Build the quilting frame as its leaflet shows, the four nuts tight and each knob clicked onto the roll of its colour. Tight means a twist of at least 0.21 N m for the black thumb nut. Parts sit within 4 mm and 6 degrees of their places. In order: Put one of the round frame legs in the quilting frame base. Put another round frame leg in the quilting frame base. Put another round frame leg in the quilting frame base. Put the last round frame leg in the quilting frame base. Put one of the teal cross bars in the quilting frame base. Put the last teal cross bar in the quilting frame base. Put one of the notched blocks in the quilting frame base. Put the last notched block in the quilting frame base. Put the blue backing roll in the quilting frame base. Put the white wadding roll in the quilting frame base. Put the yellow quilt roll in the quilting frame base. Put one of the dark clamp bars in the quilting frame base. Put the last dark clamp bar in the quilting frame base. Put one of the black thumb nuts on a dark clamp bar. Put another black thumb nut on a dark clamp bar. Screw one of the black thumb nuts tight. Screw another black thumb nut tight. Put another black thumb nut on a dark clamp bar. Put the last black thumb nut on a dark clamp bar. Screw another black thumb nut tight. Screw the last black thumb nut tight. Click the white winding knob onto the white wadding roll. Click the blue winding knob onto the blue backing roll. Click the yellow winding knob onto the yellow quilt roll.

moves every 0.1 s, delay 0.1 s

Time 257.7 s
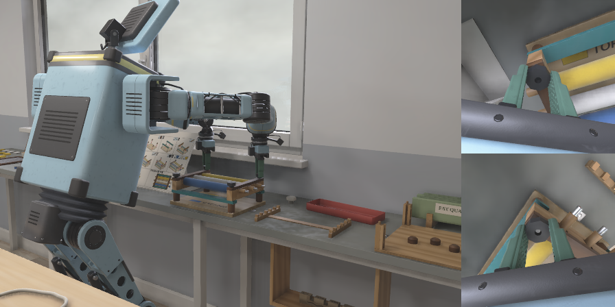C509 R531600713501600499512499401029e523526639 L474600755501600500527500404029e398532745

R501500500501554499500 L500501500501547501500
R501500500502554499500 L500501500501546500500
R501500500502554498500e501498498 L500501500501546500500
R501500499501554498500 L500501500501547500500
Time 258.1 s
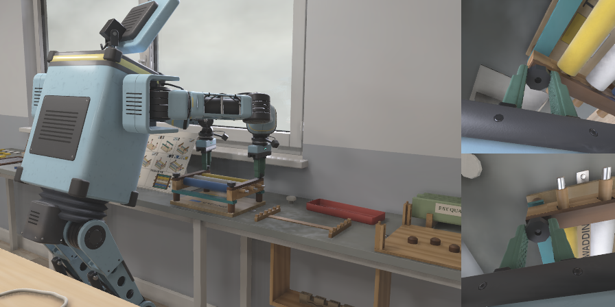C509 R531600714500600500427500431029e523526640 L474600755501600500450500413029e398532745

R501500499501555498500 L500501500501547500500
R501500499501555498500e501498499 L500501501501547500500
R500500499501554498500 L500501501501547500500
R500500499501554498500 L500501501501547500500
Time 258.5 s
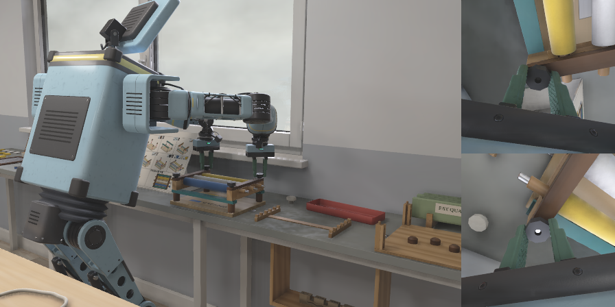C509 R531600714500600500400500497029e523526640 L473600755500600500409500459029e398532745

R500500499500554498500e500497499 L500501501501547500500
R500500499500554498500 L500501501501546499500
R500500499500554498500 L500501501501546499500
R500500499500555499500e500498500 L501501500501547499500
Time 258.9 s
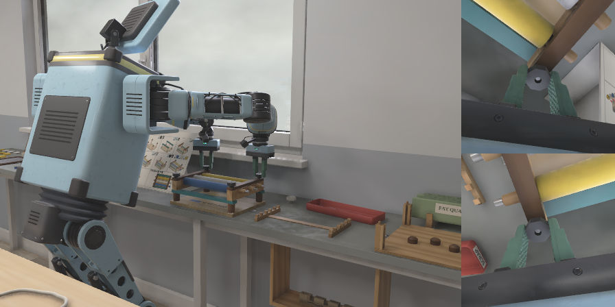C509 R531600714500600500438500578029e523526639 L473600755500600500407500537029e399532745

R500500499500555499500 L501501500501547499500
R500500499500554498500 L501501500501547499500
R500500500500553498500e500498500 L501501500501546499500
R500500500500536499500 L501501500501531499500
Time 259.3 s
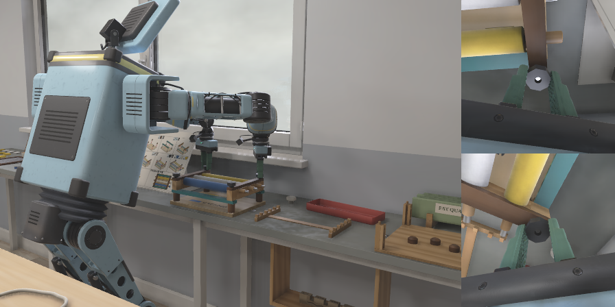C509 R531600713500600500506500600029e523526639 L473600755499600500446500584029e399532745

R500500500500514499500 L501501500500512499500
hold
hold
R500500500500500499510 L501501500500500499510
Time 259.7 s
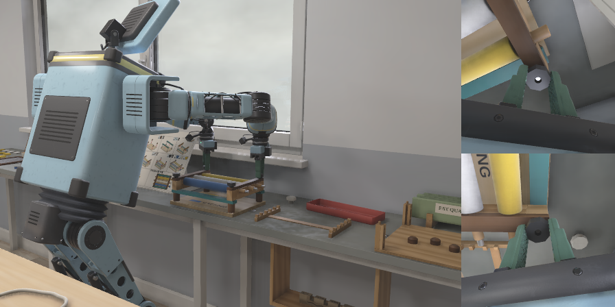C509 R531600713500600500537500593029e523525639 L473600755499600500472500596029e399532745

hold
hold
hold
hold
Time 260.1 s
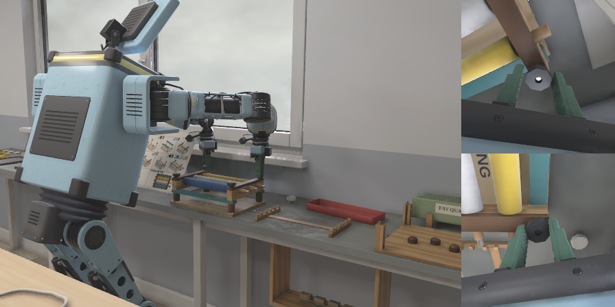C509 R531600713500600500537500593029e523525639 L474601755500600500472500596039e399532745

hold
hold
hold
R500500500500499500500 L500500500500498500500
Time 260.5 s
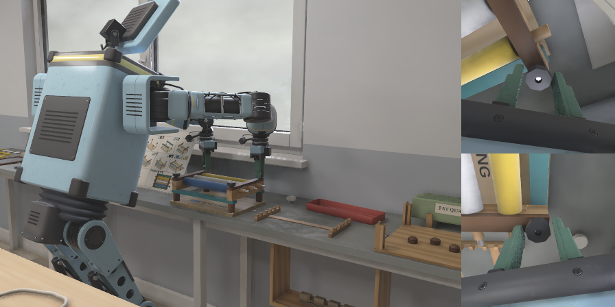C509 R531600713501600500537499593039e523525639 L474601755500600500472500596039e398532745

R500500500500496500500 L500500500500482500500
R500500500500492500500 L500500500500462500500
R500500500500490500500 L500500500500451500500
R500500500500490500500 L500500500500449500500
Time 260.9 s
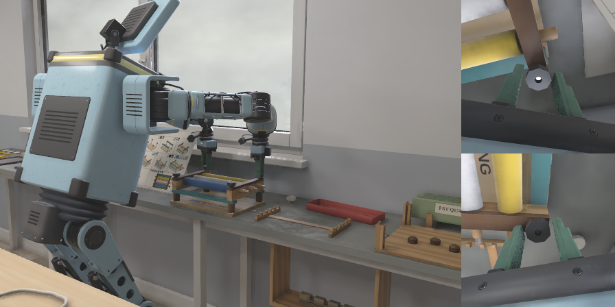C509 R531600713501600500529499596039e523525639 L474601755500600500438500578039e398532745

R500500500500490500500 L500500500500449500500
R500500500500490500500 L500500500500449500500
R500500500500490500500 L500500500500448499500
R500500500499490500500 L500500500500448499500
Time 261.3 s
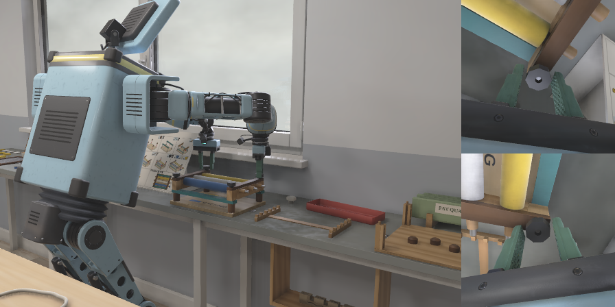C509 R531600714501600501514499599039e523525639 L474601755500600501401500512039e398533745

R500500500499490500500 L500500500500449500500
R499500500500490500500e499497501 L500500500500449500500
R500501500500490500500 L500500500500449500500
R500500500500490500500 L500500500500449499500
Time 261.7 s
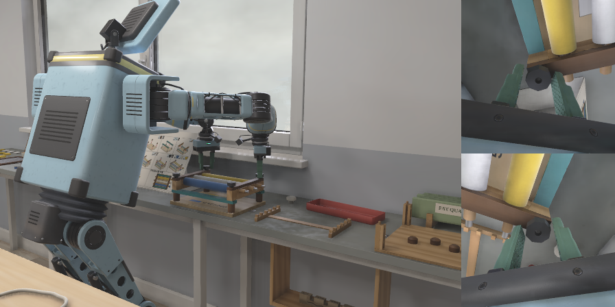C509 R531600713501600500499500600039e523525639 L474600755500600501421501438039e399532745

R500502499500490501500 L499502499500448499500
R500499500500490500500 L500499500500448500500
R500499500500490500500 L500499501499449500500
R500500500500490500500 L500500500500449500500
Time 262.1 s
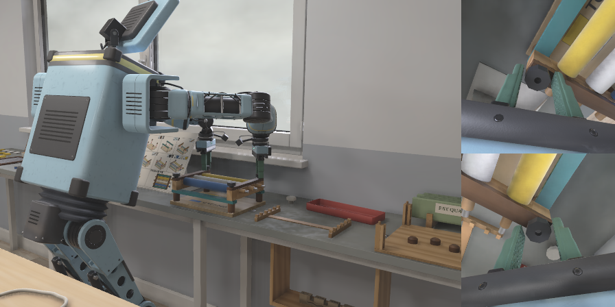C509 R531600713501600500483500599039e523525639 L474600755500600501489501401039e398533745

R500500500500490500500 L500500500500449500500e500497501
R500500500500490500500 L500500500500449500500
R500500500500490500500 L500500500500448500500
R500500500500490500500 L500500500500449499500
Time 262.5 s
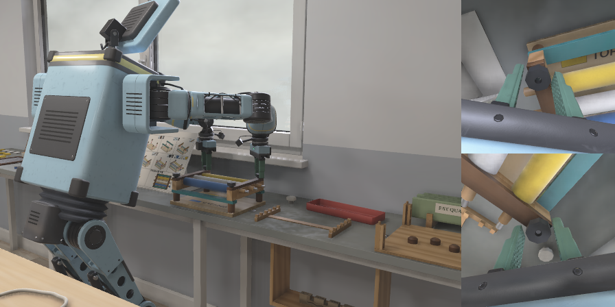C509 R531600713501600500468500595039e523526639 L473601755500600501562501421039e398532745

R500500500499493500500 L500500500500466500500
L500500500500487500500
hold
R500500500501500500461 L500501500500500500461
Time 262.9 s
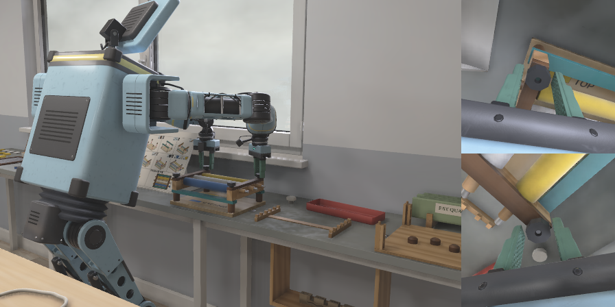C509 R531600713501600500460501592039e523526639 L474600755500600501588500453039e398532745

hold
L500500500
hold
R501500500499501500500 L500500500500502500500
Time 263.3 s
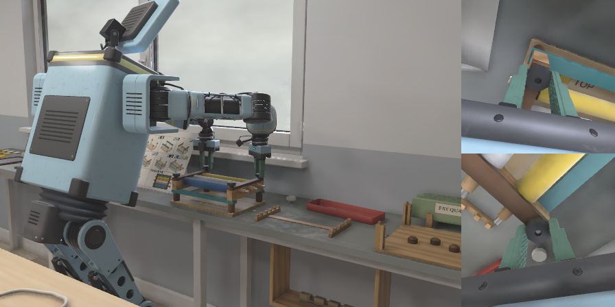C509 R531600713501600501460500592029e523526639 L474601755500600501588500453029e398532745

R501500500499504500500 L500500500500518500500
R501500500500508500500e500496501 L500500500500537500500
R501500500500510500500 L500500500500547500500
R501500500500511500500 L500500500500549500500
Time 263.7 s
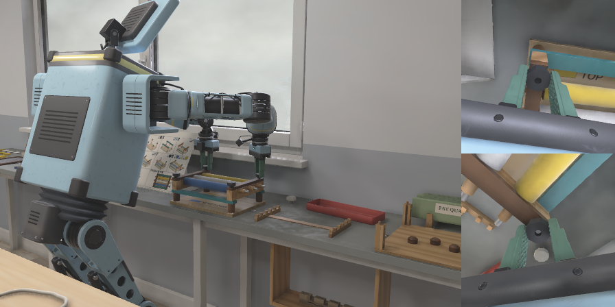C509 R531600713501600500467500594029e523525639 L474601755500600501565500424029e398532745

R501500500500511500500 L500500500500550500500
R501500500500510500500 L500500500500550500500
R501500500500510500500 L500500500501549500500
R501500500500511500500 L500500500501550500500
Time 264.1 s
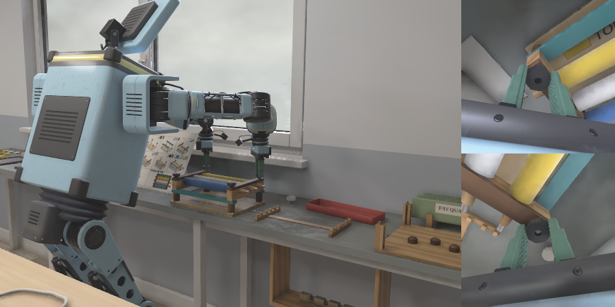C509 R531600713501600500482500598029e523525639 L474601755501600500494500400029e398532745

R501500500500511500500 L500500500501550501500
R501500500500511500500 L500500500501550500500
R501500500500511500500 L500500500501550500500
R501500500500511500500 L500500500501550500500
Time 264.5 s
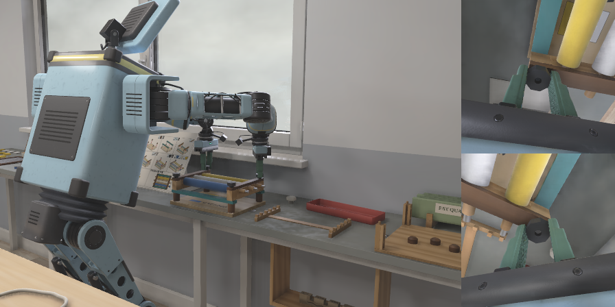C509 R531600714501600500498500600029e523525639 L474601755500600500427500432029e398532745

R501500500500511499500 L500500501501549500500
R501500500500511499500 L500500501501549500500
R501500500500511499500 L500500501501550500500
R501500500500511499500 L500500501501550500500
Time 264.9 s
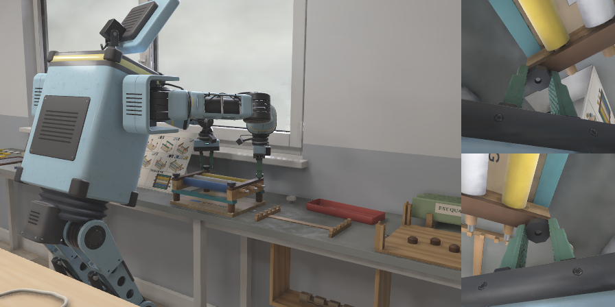C509 R531600714501600500513500599029e523526639 L473601755500600500400500500029e398532745

R501500500500511499500e500496500 L500500501501550500500
R501500500500511499500 L500500501501550500500
R501500500500511499500 L500500501501550500500
R501500500500511499500 L501500500501548499500
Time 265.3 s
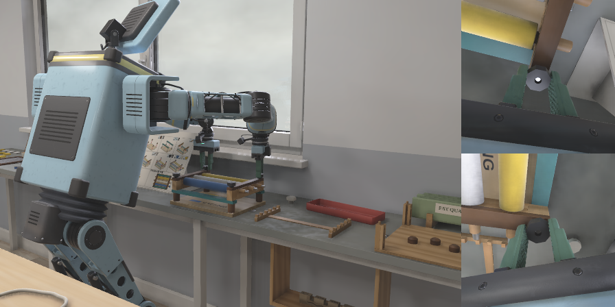C509 R531600714501600500528500596029e523525640 L473601755500600500428500569029e399532745

R501500500500508500500 L501500500501533499500
L501500500501514500500
hold
hold
